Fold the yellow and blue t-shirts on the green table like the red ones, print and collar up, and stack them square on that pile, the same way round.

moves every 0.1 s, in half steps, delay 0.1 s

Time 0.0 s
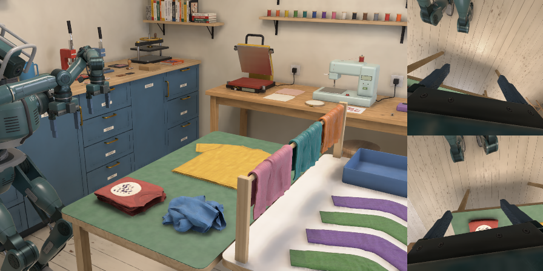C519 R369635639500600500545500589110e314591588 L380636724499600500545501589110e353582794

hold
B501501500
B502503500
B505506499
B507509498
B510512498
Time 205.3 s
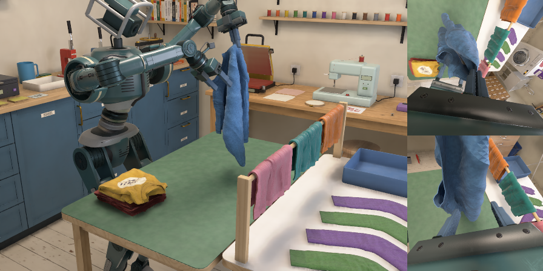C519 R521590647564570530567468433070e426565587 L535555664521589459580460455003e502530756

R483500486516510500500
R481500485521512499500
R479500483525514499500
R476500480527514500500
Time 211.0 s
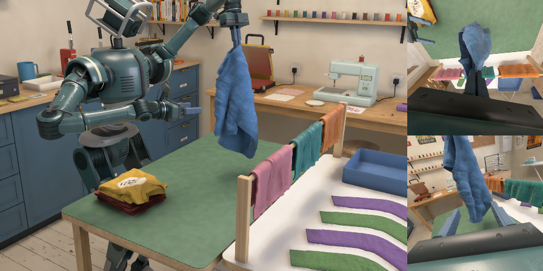C519 R495606630583510554554500416070e378604575 L534555664512596476582504557003e500527743

L500498500500500500500
hold
L500500500
hold
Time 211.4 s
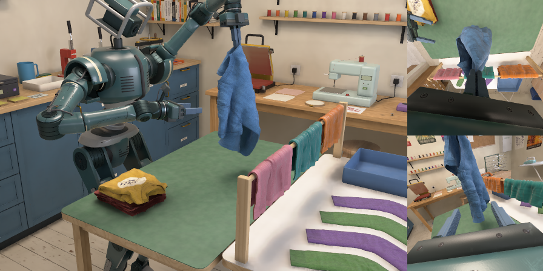C519 R495606630583510554555500416070e378604575 L534555664512596476582504557003e500527743

hold
hold
hold
hold
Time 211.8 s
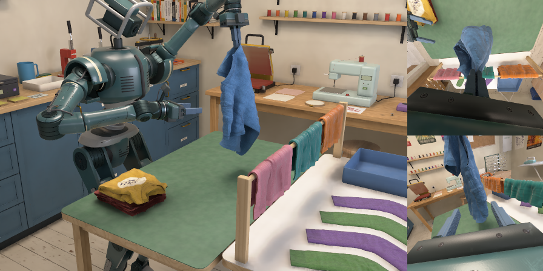C519 R495606630583510554555500416070e378604575 L534555664512596476582504557003e500527743

hold
hold
hold
hold
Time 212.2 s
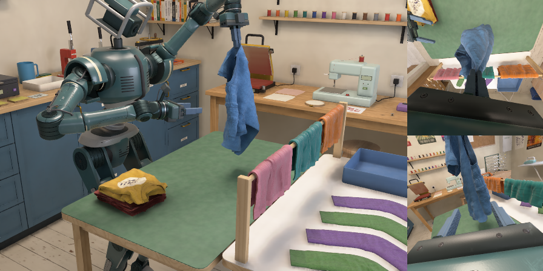C519 R495606630583510554555500416070e378604575 L534555664512596476582504557003e500527743

hold
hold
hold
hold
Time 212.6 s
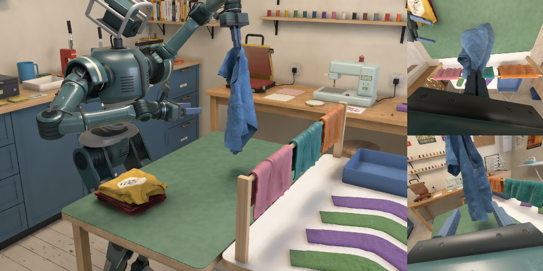C519 R495606630583510554555500416070e378604575 L534555664512596476582504557003e500527743

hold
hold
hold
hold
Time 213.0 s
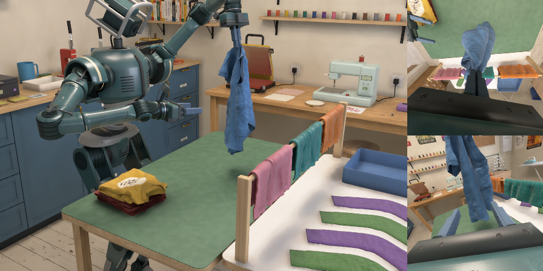C519 R495606630583510554555500416070e378604575 L534555664512596476582504557003e500527743

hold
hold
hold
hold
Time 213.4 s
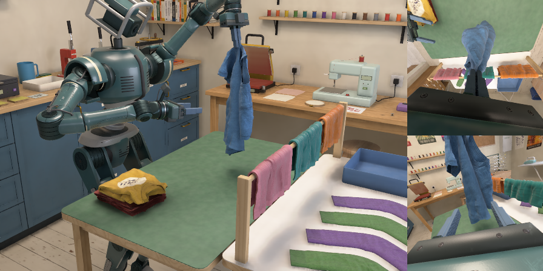C519 R495606630583510554555500416070e378604575 L534555664512596476582504557003e500527743

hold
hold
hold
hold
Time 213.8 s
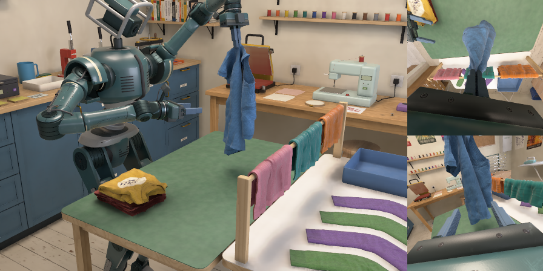C519 R495606630583510554555500416070e378604575 L534555664512596476582504557003e500527743

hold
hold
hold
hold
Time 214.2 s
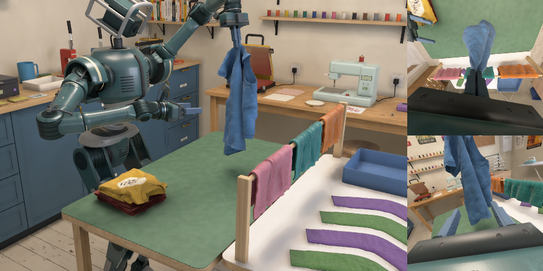C519 R495606630583510554555500416070e378604575 L534555664512596476582504557003e500527743

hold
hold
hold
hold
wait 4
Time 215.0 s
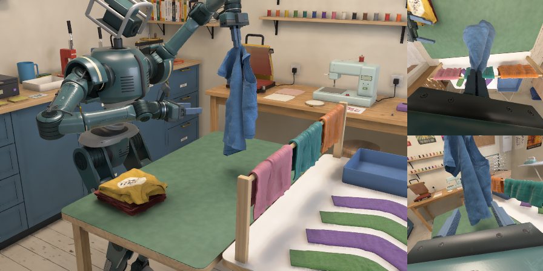C519 R495606630583510554555500416070e378604575 L534555664512596476582504557003e500527743

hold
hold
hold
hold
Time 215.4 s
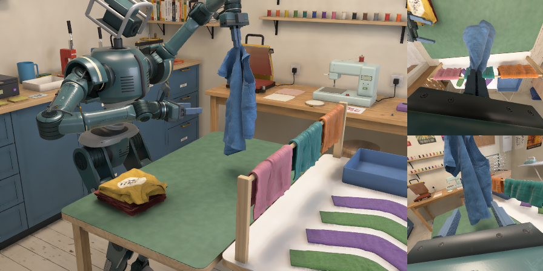C519 R495606630583510554555500416070e378604575 L534555664512596476582504557003e500527743

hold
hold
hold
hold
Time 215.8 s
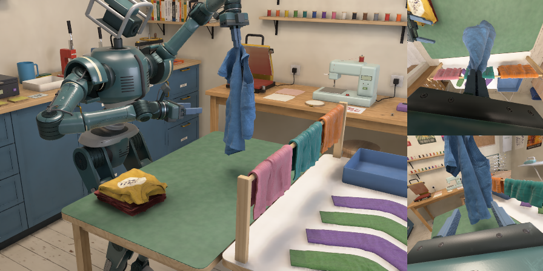C519 R495606630583510554555500416070e378604575 L534555664512596476582504557003e500527743

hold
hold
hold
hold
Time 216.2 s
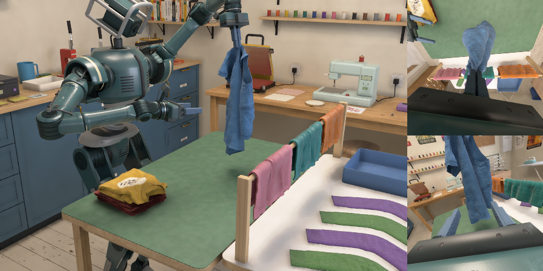C519 R495606630583510554555500416070e378604575 L534555664512596476582504557003e500527743

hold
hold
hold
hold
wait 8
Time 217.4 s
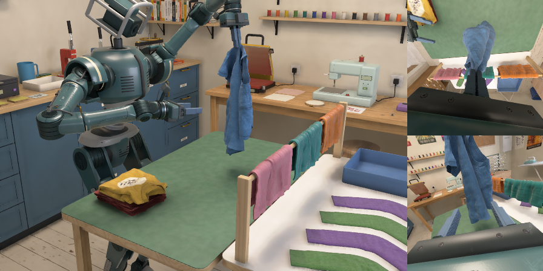C519 R495606630583510554555500416070e378604575 L534555664512596476582504557003e500527743

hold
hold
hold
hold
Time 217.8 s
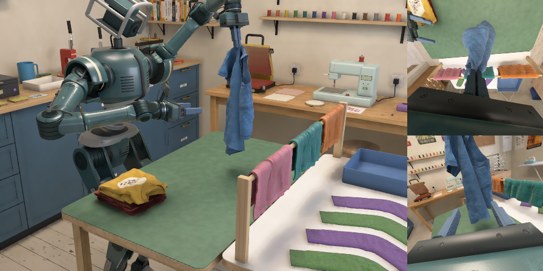C519 R495606630583510554555500416070e378604575 L534555664512596476582504557003e500527743

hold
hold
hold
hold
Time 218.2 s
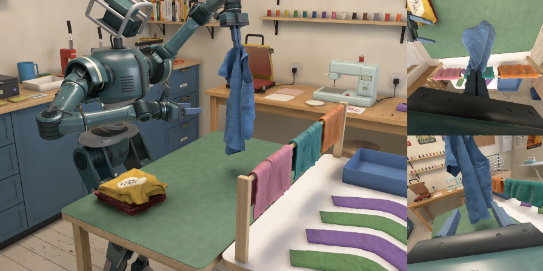C519 R495606630583510554555500416070e378604575 L534555664512596476582504557003e500527743

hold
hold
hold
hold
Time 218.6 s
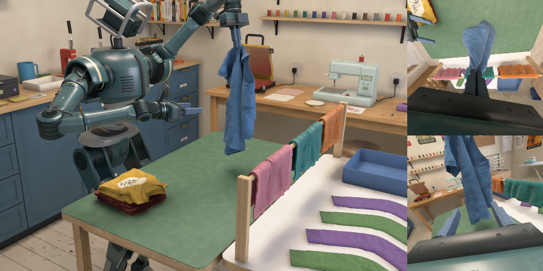C519 R495606630583510554555500416070e378604575 L534555664512596476582504557003e500527743

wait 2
L500500500500502500500
L500500500500506498500
R500498500 L500500500500508498500
L500500500502510498500
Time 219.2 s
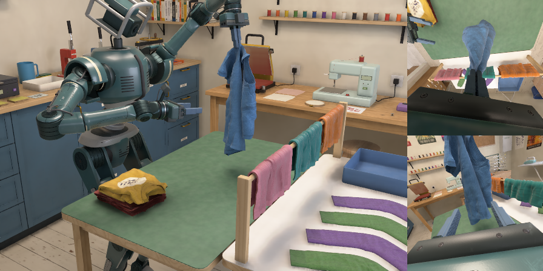C519 R495606630583510554555500416070e378604575 L534555664512596475584503554003e500527743

R500496502500500498500 L500500500503510497500
L500498500501512496500
R500496500 L500498500501512496500
R500496500502500498500 L500500502503514497500
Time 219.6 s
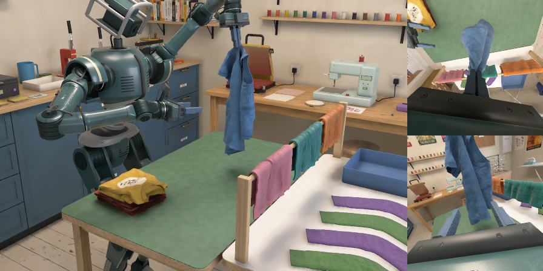C519 R495605631583509554555500416070e378605575 L534555664512596476589500546003e500527743

R500496500 L500500500503514497500
R500496500 L500500500501514496500
R500494500500500498500 L500500500501516496500
R500496500 L500500500503516497500
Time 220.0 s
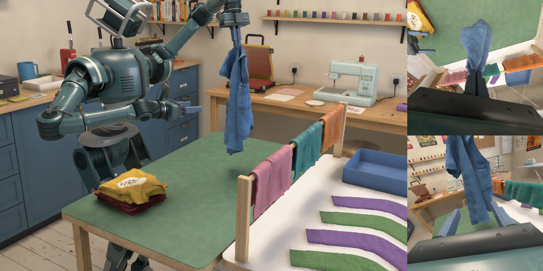C519 R495605631583508554555500416070e378605575 L534555664512596475593498537003e501528743

R500496500500500498500 L500500500503516497500
R500496500 L500500500501516494500
R500496500 L500500500501518494500
R500496500500500498500 L500498500503518497500
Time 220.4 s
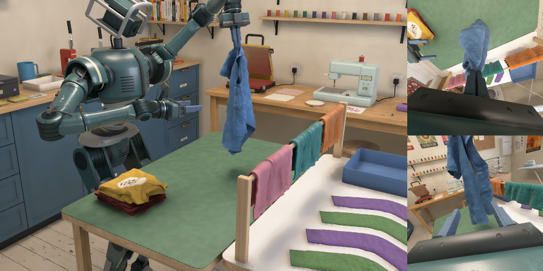C519 R495604631584507555555500416070e378605575 L534555664512596476597494524003e502529744

R500496500 L500500500503516497500
R500496500502500498500 L500500500503516495500
R500494502 L500500500501516494500
R500496500 L500500500501516496500
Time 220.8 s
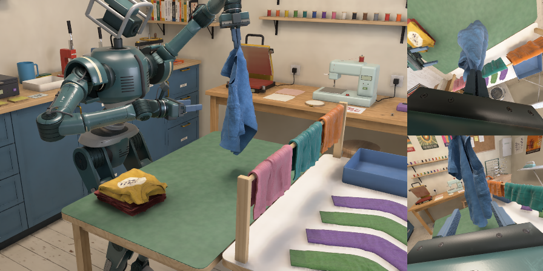C519 R495603631584506555555500416070e378606575 L534555664513596476599490514003e503529743

R500496500500500498500 L500500500503514497500
R500496500 L500500500503514497500
R500496500500500498500 L498498500501514496500e498496502
R500496500 L500500500501512496500
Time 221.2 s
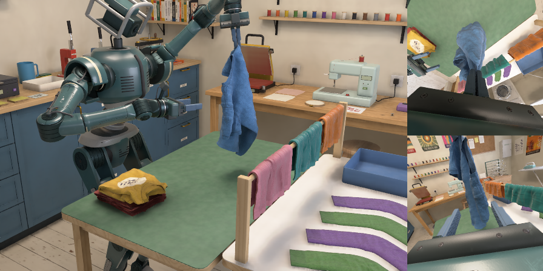C519 R495602631584504555555500416070e378606575 L534555664513596475599488502003e503530743

L500500500501512496500
R500498500 L500500500502510498500
R500498500500500498500 L500500500502508498500
R500498500 L498500500500508498500
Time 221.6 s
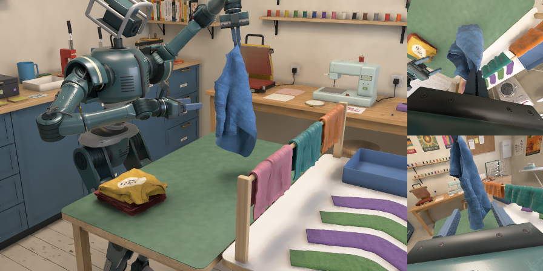C519 R495602631584504554555500416070e378607575 L535555664512596476599486496003e503530743

hold
hold
hold
hold
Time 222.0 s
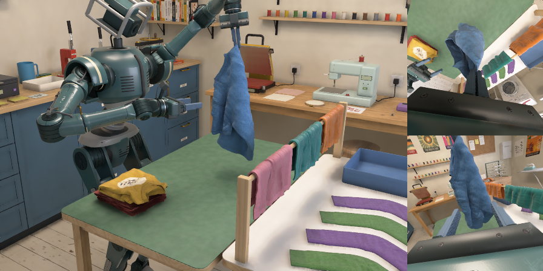C519 R495602631584503555555500416070e378607576 L534555664512596475599486494003e503530743

hold
hold
hold
hold
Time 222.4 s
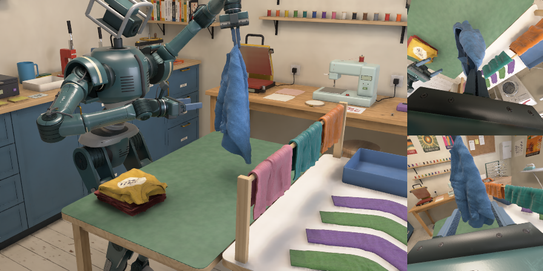C519 R495602631584503555555500416070e378607576 L534555664512596475599486494003e503530744

hold
hold
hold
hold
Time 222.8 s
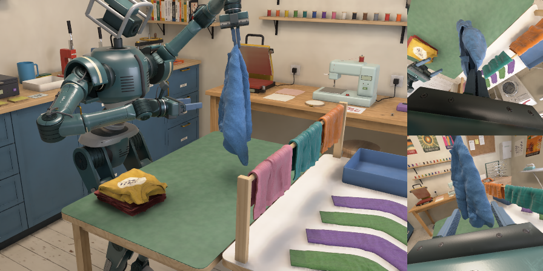C519 R495602631584503555555500416070e378607576 L534555664512596475599486494003e503530744

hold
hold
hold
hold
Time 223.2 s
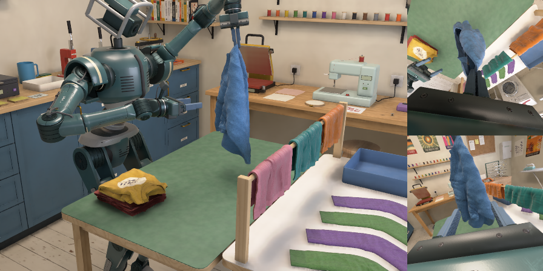C519 R495602631584503555555500416070e378607576 L534555664512596475599486494003e503530744

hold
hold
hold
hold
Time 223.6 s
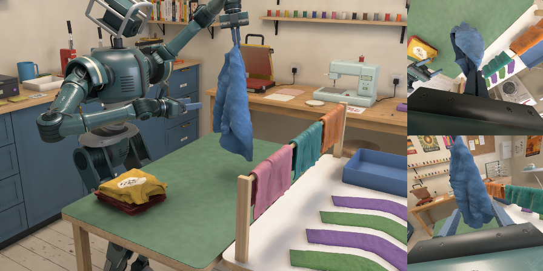C519 R495602631584503555555500416070e378607576 L534555664512596475599486494003e503530743

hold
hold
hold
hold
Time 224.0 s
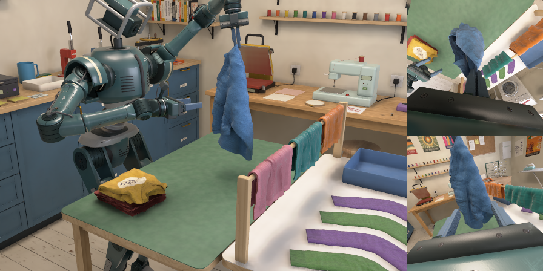C519 R495602631584503555555500416070e378607576 L534555664512596475599486494003e503530743

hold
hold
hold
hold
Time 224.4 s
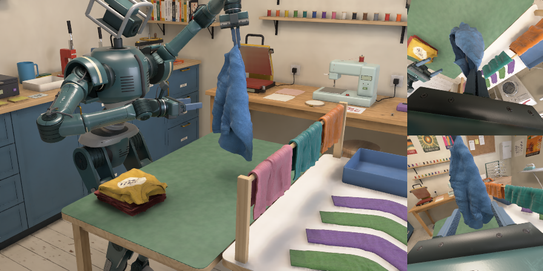C519 R495602631584503555555500416070e378607576 L534555664512596475599486494003e503530743

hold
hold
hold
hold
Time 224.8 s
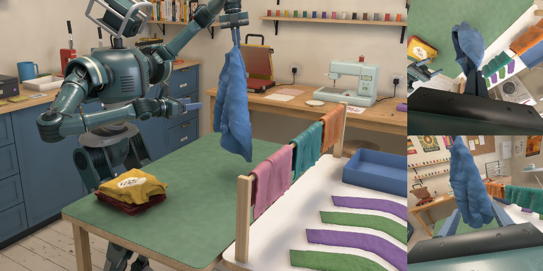C519 R495602631584503555555500416070e378607576 L534555664512596475599486494003e503530743

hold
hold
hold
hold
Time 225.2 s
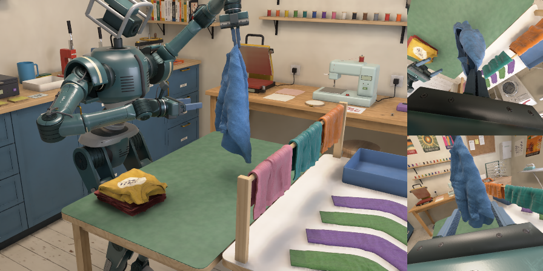C519 R495602631584503555555500416070e378607576 L534555664512596475599486494003e503530743

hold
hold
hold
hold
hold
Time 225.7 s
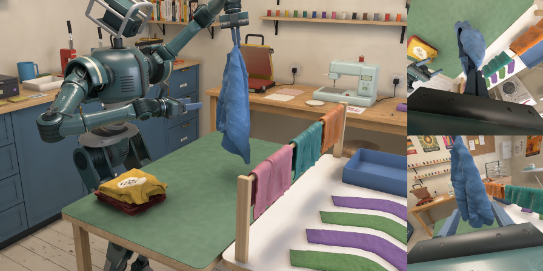C519 R495602631584503555555500416070e378607576 L534555664512596475599486494003e503530743

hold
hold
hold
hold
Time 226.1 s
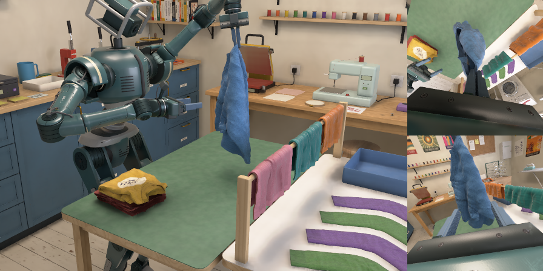C519 R495602631584503555555500416070e378607576 L534555664512596475599486494003e503530743

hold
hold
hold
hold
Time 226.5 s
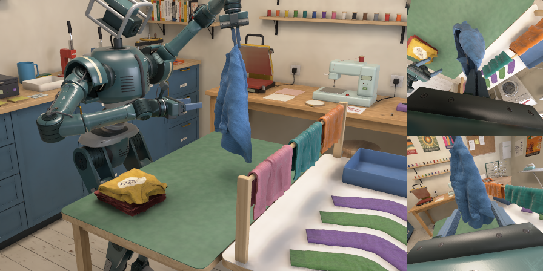C519 R495602631584503555555500416070e378607576 L534555664512596475599486494003e503530743

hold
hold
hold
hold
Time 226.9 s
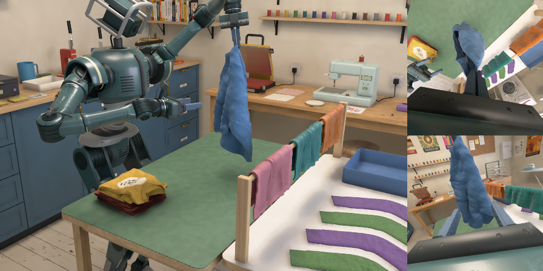C519 R495602631584503555555500416070e378607576 L534555664512596475599486494003e503530743

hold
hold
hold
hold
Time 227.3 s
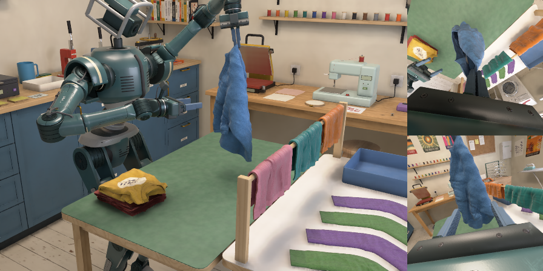C519 R495602631584503555555500416070e378607576 L534555664512596475599486494003e503530743

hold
R499500504500502500500 L504500499
R500502508500506502500 L507500495500500498500
R501502513500508502500 L510502494498500498500
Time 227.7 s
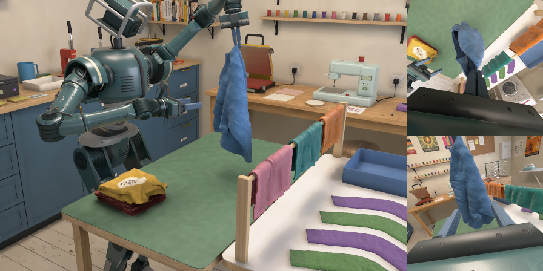C519 R495602632585504552552500415070e378604575 L535555663513596476599485494003e503530743

R501500515500508500500 L512502492
R501500523502506500500 L512502494498500498500
R500502518502506500500 L510502494498500498500
R500504510500508502500e524416495 L512502492497498497500e502504498
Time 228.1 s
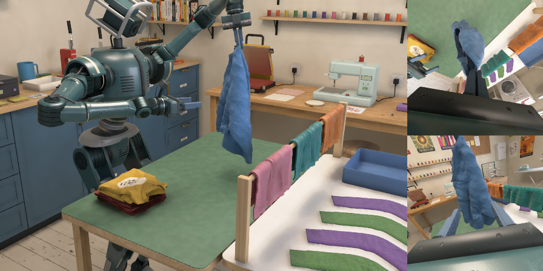C519 R495602635587503549549500413070e382588572 L537556662514596475598484494003e504531742

R500506510500512502500e525430499 L514502491497498497500e499500496
R503504515500514502500 L515502489497498495500
R504508519499514504500 L517502489497500495500
R504506519497512503500 L517504489497500495500
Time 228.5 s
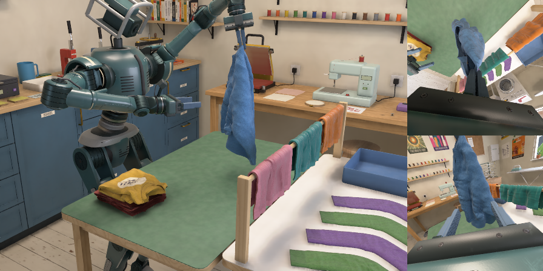C519 R495603638591505540540501409070e388576572 L540556660517595473598481496003e504531741

R505506522498512502500 L519504490497498495500
R505506522500514502500 L517504489497498495500
R505506522500514502500 L517504487
R507506522500512502500 L519504488497500495500
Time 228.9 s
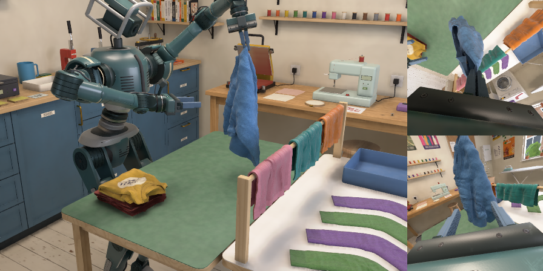C519 R496604642595507531531500405070e397570574 L544557658520594471598478497003e505532739

R508504520500512502500 L517504487497498495500
R507506522500512502500 L517502489497498495500
R505506522500512502500 L516502491497500495500
R506506520500510502500 L516502491497500495500
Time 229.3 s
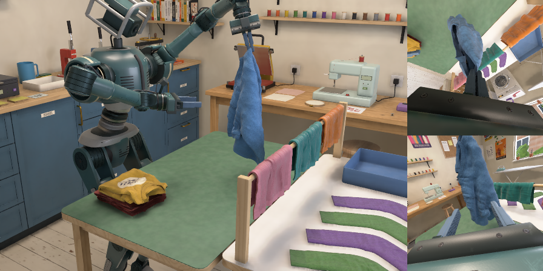C519 R498605647597509522522500402070e407568577 L548558655524592469597475498003e505533737

R508504518500510502500 L514504491497498497500
R509502516500510502500 L512502491
R507502516500508502500e539490519 L512502491498500498500
R505504513500508502500 L512502492499500496500
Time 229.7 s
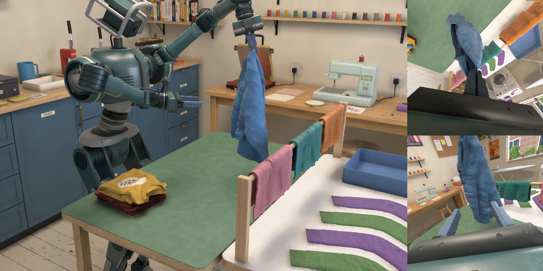C519 R499606651598510516516500401070e416567581 L551559653525591468596473499003e506534735

R505504513500506502500 L510502494
R504502509500506500500 L507500495498498498500
hold
R500500502
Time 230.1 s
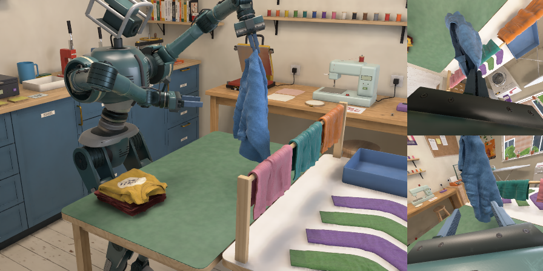C519 R500606652599510512512500401070e421567583 L552559653527591467596472501003e506534734

L500500500
hold
hold
hold
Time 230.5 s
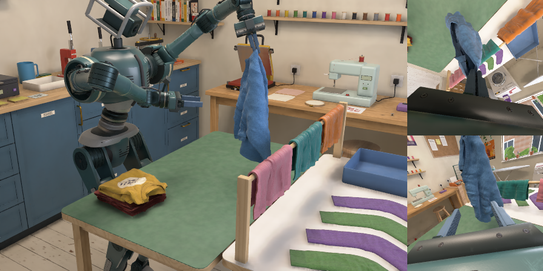C519 R500606653599510512512500401070e421567583 L552559653527591467596472501003e506534734

hold
hold
hold
hold
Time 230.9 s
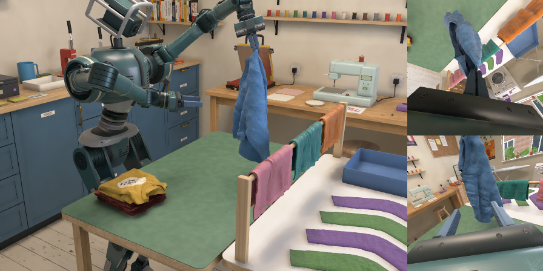C519 R500606653599510512512500401070e421567583 L552559653527591467596472501003e506534734

hold
hold
hold
hold
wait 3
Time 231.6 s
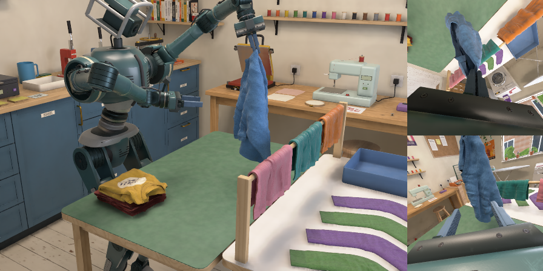C519 R500606653599510512512500401070e421567583 L552559653527591467596472501003e506534734

hold
R511500505502502502494
R524500512502504502500
R535500518500506502500
R540502521500508502500
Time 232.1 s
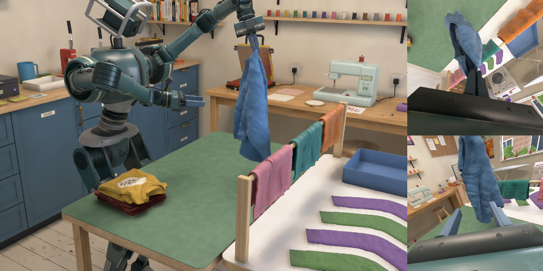C519 R504606655599511510510500400064e426567586 L552559653527591467596472501003e506534734

R544500522500510502500
R546500523500510502500
R548500525500510502500
R550500526500510502500
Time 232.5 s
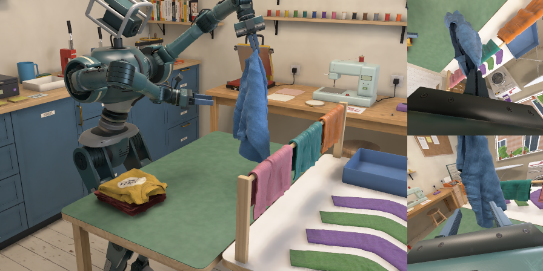C519 R514607660599513503503500400064e436567594 L552559653527591467596472501003e506534734

R546500523500508502500e541500544
R542500522500508500500e535498537
R535500518500506500500
R527500514502506502500
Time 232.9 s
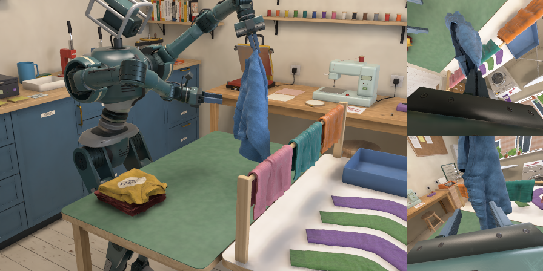C519 R523607664599513497497500400064e444567602 L552559653527591467596472501003e506534734

R515498507
R505498503
hold
hold
hold
